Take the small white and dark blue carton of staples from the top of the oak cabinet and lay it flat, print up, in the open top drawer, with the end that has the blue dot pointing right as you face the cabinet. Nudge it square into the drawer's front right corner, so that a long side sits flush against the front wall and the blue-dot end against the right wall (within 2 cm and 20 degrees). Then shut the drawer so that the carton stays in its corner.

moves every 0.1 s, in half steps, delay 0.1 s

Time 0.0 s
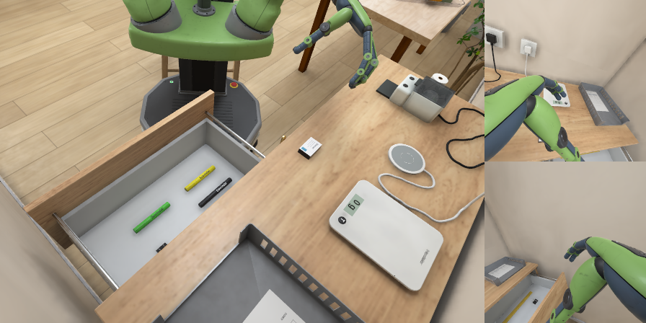C555 R409590415550568446446475419118t515472641i523610644m506610644e391537559 L554598381450561438421498561118t515527641i523390644m506390644e576527518

hold
Li499500500m500502500
Li497500500m499521499
Li495500500m498554481
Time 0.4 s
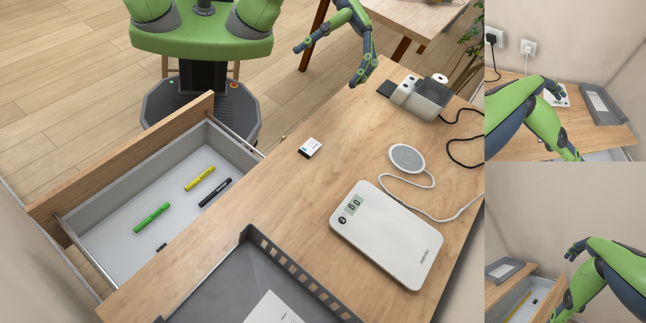C555 R409590415550567446446475419118t515472641i523610644m506610644e391537559 L554598381450561438421498561118t515528641i523390644m506390644e576527518

Li494500500m500568457
Li495500500m502551442
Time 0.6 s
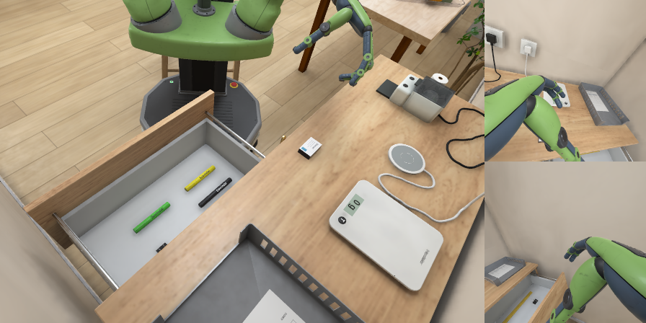C555 R409590415550567446446475419118t515472641i523610644m506610644e391537559 L554598381450561438421498561103t515528641i519390644m504430634e576527518

hold
hold
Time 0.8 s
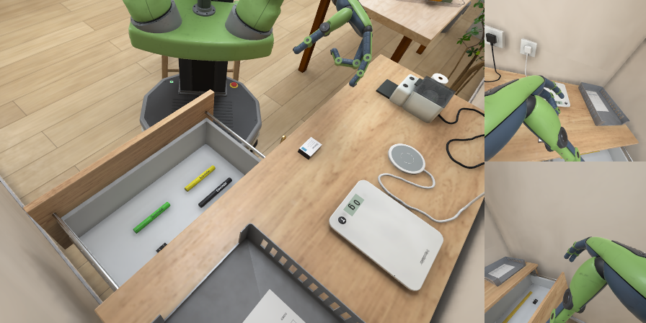C555 R409590415550567446446475419118t515472641i523610644m506610644e391537559 L554598381450561438421498561085t515528641i516390644m506464593e576527518

Lm500501494
Lt500499501i500501500
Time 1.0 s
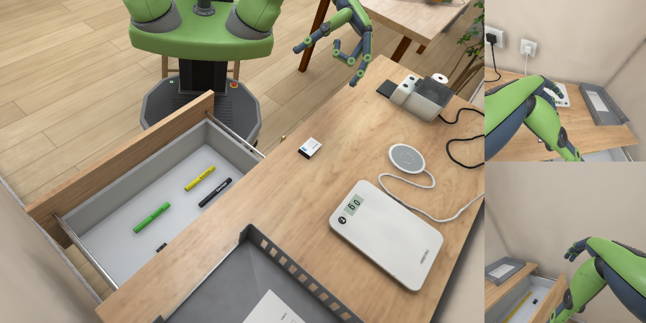C555 R409590415550567446446475419118t515472641i523610644m506610644e391537559 L554598381450561438421498561085t515528641i515390644m507467583e576527518

L503506502t500494502i500506500
L507518504501498498500t500488502i500512500
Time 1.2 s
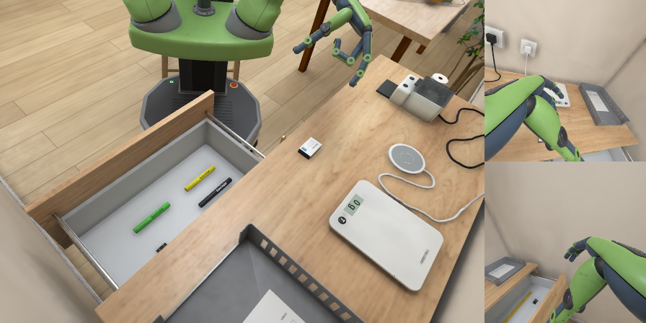C555 R409590415550567446446475419118t515472641i523610644m506610644e391537559 L554598381450561438421498561084t515527641i515390644m506467581e576527518

L513536505501496498500t500488504i500512500
R499498502 L518552508502494497500t500486501i500512500
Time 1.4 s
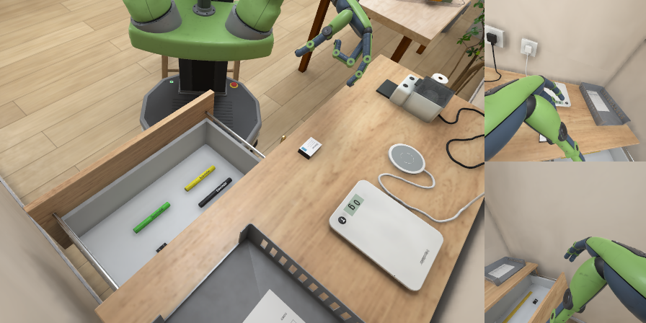C555 R409590415550568446446475419118t515472641i523610644m506610644e391537559 L555600381451561438421498561073t515520643i515399644m506467581e576527518

L523564508504494497500t500485501i500512500
L525570509504494497500t500488499i500512500
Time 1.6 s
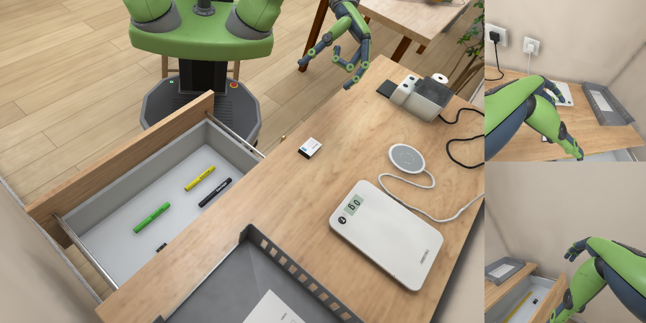C555 R409590415550568446446475419118t515472641i523610644m506610644e391537559 L556604382453562438420499560059t515510646i515406644m506467581e576527516

L527574508504494497500t500495499i500512500
L527576508504494497500i500512500
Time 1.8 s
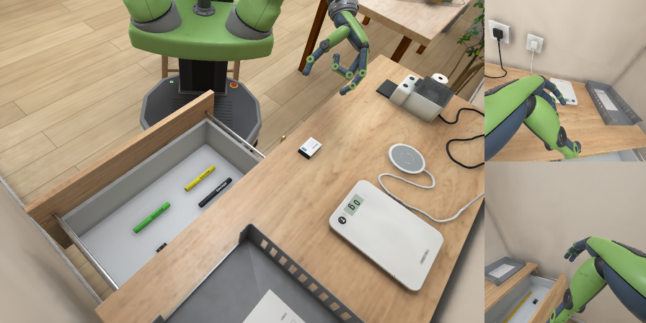C555 R409590415550568446446475419118t515472641i523610644m506610644e391537559 L559610382454563438419498558048t515503645i515414644m506467581e576527514

L526576510504492497500i500505500
L529576509502492497500t500495498i500504500
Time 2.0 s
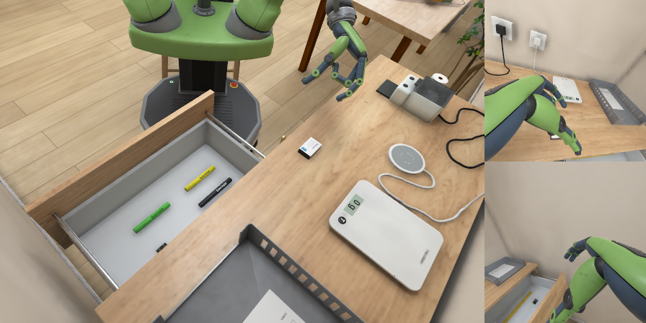C555 R409590415550568446446475419118t515472641i523610644m506610644e391537559 L561616383455564437418499557046t515505645i515421644m506467581e575527511

L526576510503492495500t500494500
L527578508503492495500
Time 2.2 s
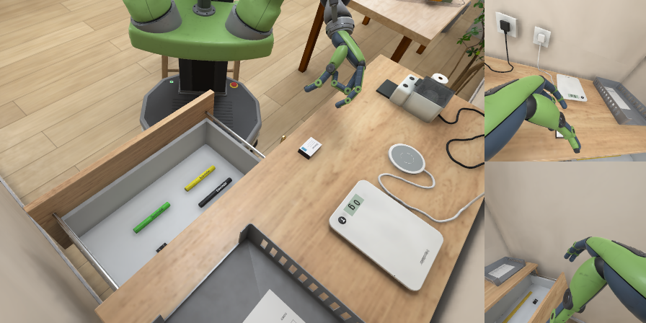C555 R409590415550568446446475419118t515472641i523610644m506610644e391537559 L563623384458565437416499555043t515502645i515422644m506466581e575527507

L526576510505494496500t500495501
L526572510504494497500t500498501i500503500
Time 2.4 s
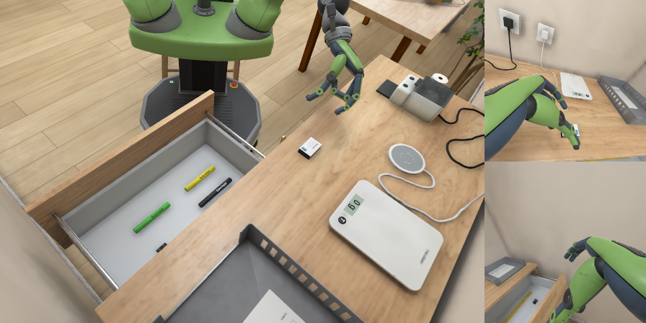C555 R409590415550568446446475419118t515472641i523610644m506610644e391537559 L565627384459566437416500554039t516499645i515423644m506466581e574528503

L523562508504494497500t499497501i500504500m500500497
L518554508t499499500i500501500m500501500
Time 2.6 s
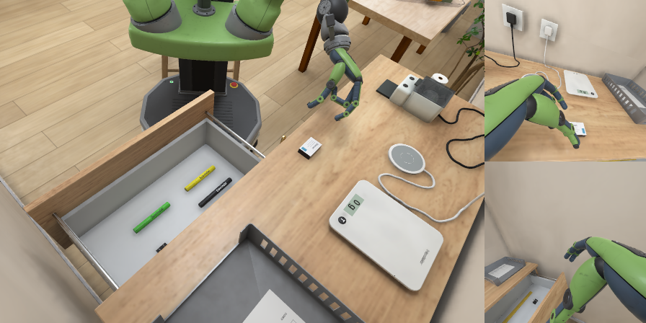C555 R409590415550568446446475419118t515472641i523610644m506610644e391537559 L568635385461567437415500552036t516497646i515425644m506466581e574529499

L513536505501496498500t499497500i500502499m500500498
L507520504t500499500i500497500m500501501
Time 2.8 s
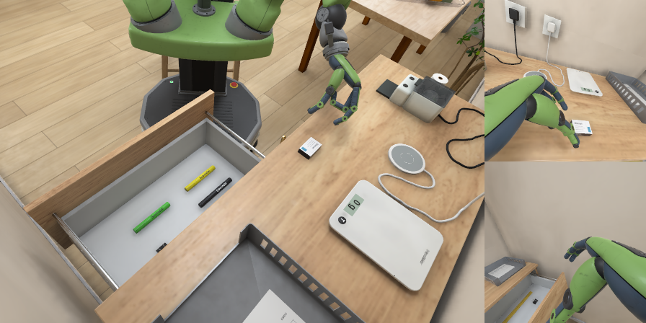C555 R409590415550568446446475419118t515472641i523610644m506610644e391537559 L569639385462568437414500551035t515496646i515426644m506466580e574530495

hold
hold
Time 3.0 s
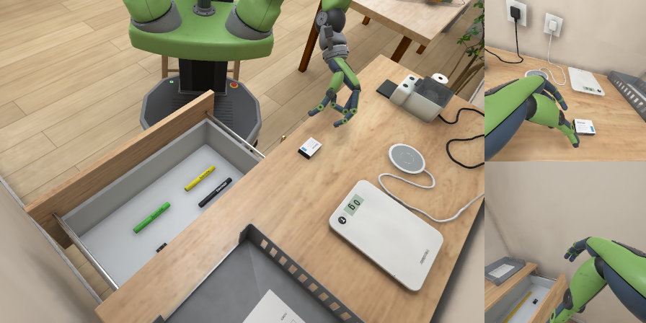C555 R409590415550568446446475419118t515472641i523610644m506610644e391537559 L570641386463568437414500550035t516496646i515425644m506466580e574530493

Lt499499500
Lm500500501
hold
hold
L502498501
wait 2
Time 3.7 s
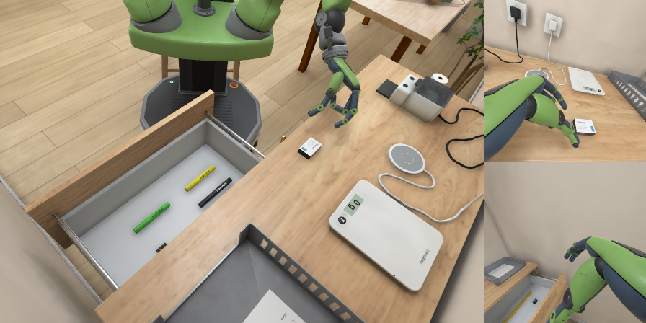C555 R409590415550568446446475419118t515472641i523610644m506610644e391537559 L570641386463568437414500550036t515496646i515424644m506466581e574531492

hold
L494506490t500498500i500502500
L488514477i500503499m500501500
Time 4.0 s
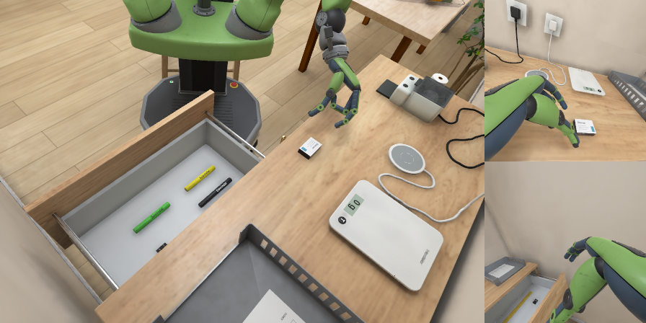C555 R409590415550568446446475419118t515472641i523610644m506610644e391537559 L570641386463568437414500550036t515496646i515424644m506466581e574531493

L479526460t500497500i500504499m500501497
L473534450t499500500i499500500m500501500
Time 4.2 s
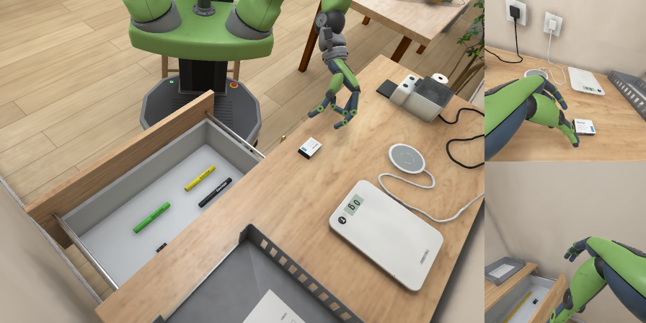C555 R409590415550568446446475419118t515472641i523610644m506610644e391537559 L570642384463568437414500550034t516495646i515425644m506466581e574531491

L470538447t499497500i500503500m501501499
L471540449t499499500i500499501m500501502
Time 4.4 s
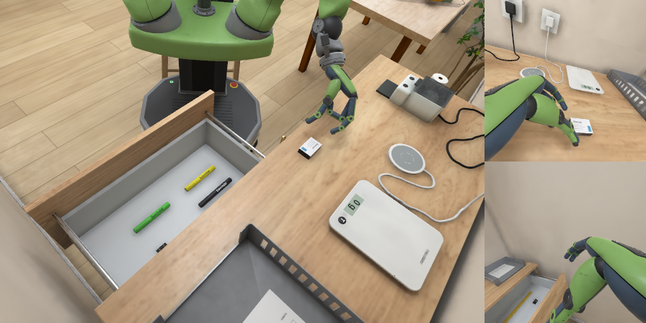C555 R409590415550568446446475419118t515472641i523610644m506610644e391537559 L568644382463568437414500550033t516494646i515427643m506466579e572532485

L477536460500498500500
L483534470
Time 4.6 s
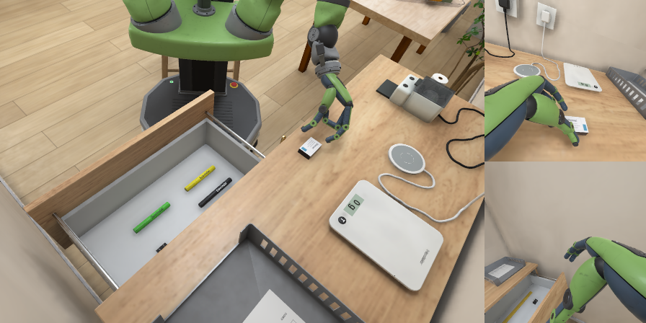C555 R409590415550568446446475419118t515472641i523610644m506610644e391537559 L565648376463568437414500550032t516493646i515428643m506466580e571535479

L488526480
L493522487
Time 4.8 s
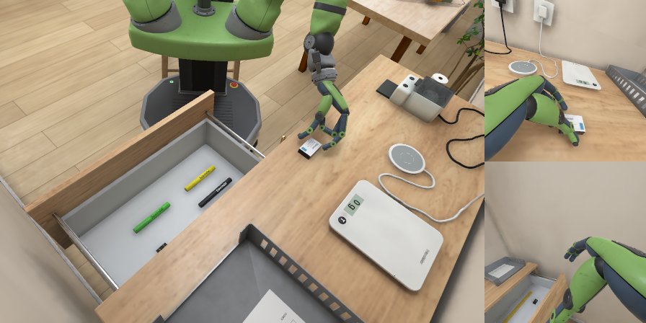C555 R409590415550568446446475419118t515472641i523610644m506610644e391537559 L564651373463568437413500550033t516494646i515426644m506466580e569537475

L497512494
hold
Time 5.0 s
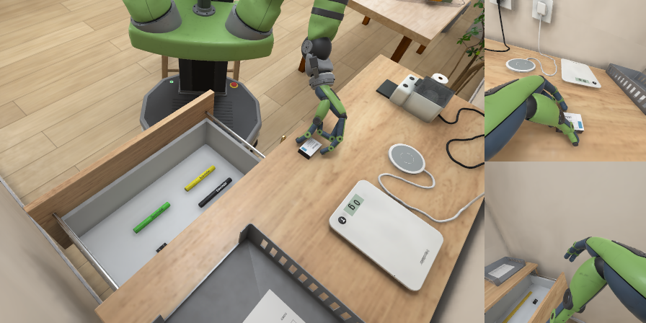C555 R409590415550568446446475419118t515472641i523610644m506610644e391537559 L563653372464568437413500550033t516494646i515426644m506466580e569538472

hold
Lt499497500i500503500
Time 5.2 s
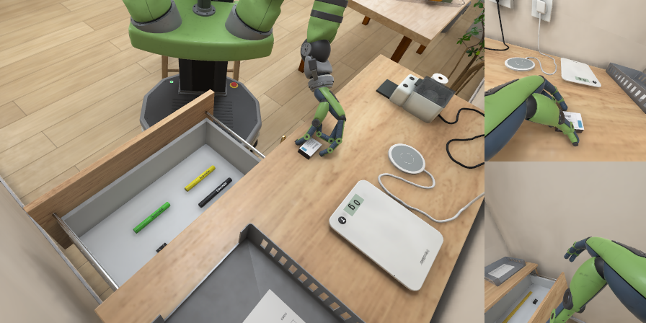C555 R409590415550568446446475419118t515472641i523610644m506610644e391537559 L563654371464568437413500550033t516494646i515426644m506466580e568538471

Lt499495501i500505500
Li500505500
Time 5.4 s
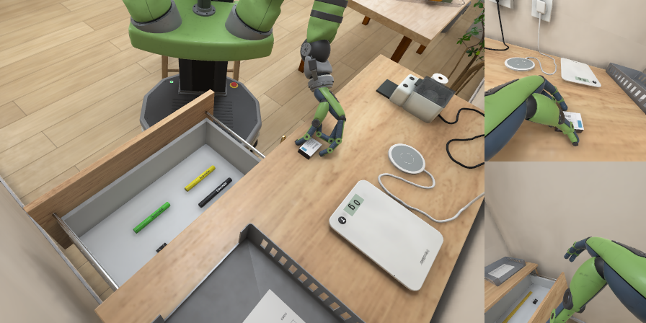C555 R409590415550568446446475419118t515472641i523610644m506610644e391537559 L563654371464568436413500550032t516493646i515426644m506466580e568538471

Lt499495500i500505500
Li500505500
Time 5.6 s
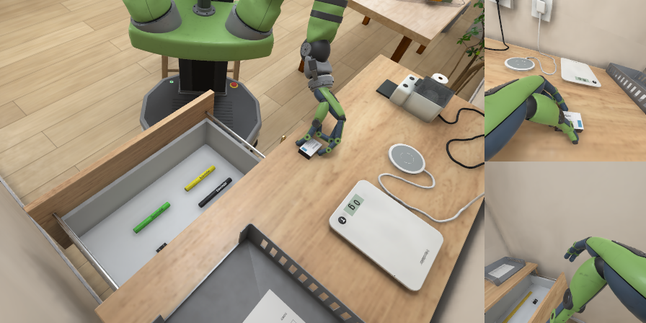C555 R409590415550568446446475419118t515472641i523610644m506610644e391537559 L563654371464568437413500550027t516490647i515431644m506466581e568538471

Lt499496500i500505500
Lt499499500i500502500
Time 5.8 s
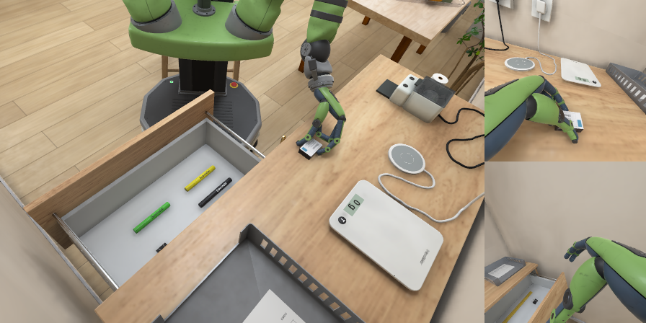C555 R409590415550568446446475419118t515472641i523610644m506610644e391537559 L563654371464568437413500550024t516489646i515434644m506466581e568538471

Lt499491501i500509497m501501499
Lt500481501i502517494m501500496
Lt500473501i502523491
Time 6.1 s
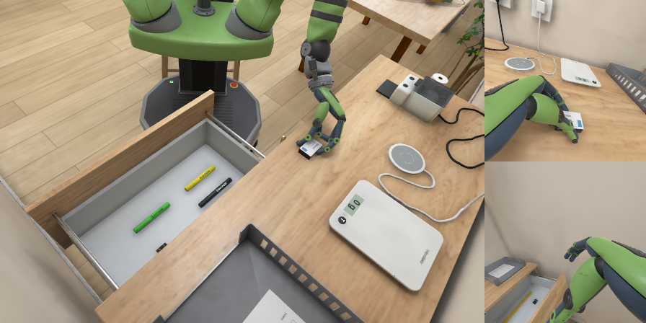C555 R409590415550568446446475419118t515472641i523610644m506610644e391537559 L563654371464568436413500550024t516489646i515435644m506466581e568538471

L499496502m500500496
L499486502t500474500i502524491m500500496
